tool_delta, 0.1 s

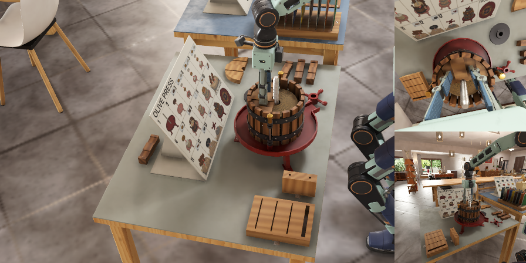R 114 1047 1245, 0 100 0, 27 0 96, 50. Base. Camera 1274, -6 69 72, 100 9 0

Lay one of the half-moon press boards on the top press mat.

R502502479500500500500 B500500500
